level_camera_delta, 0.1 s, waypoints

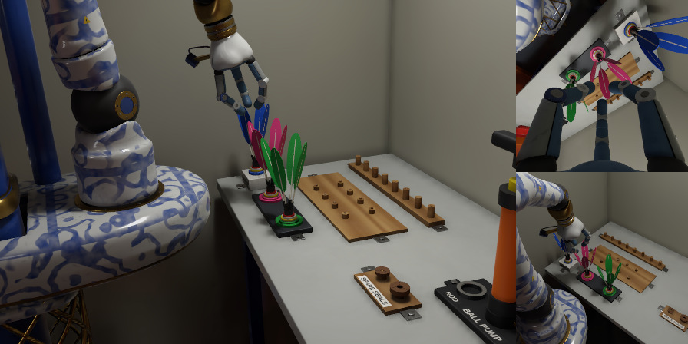R -34 239 1056, 26 96 13, 76 -28 58, 24, tips 0 -21 147, 18 10 147, -17 10 146. Base. Camera 475, -2 35 94, 100 6 0

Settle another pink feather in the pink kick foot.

R503499486499466500501i500500500m500500500 B499499500
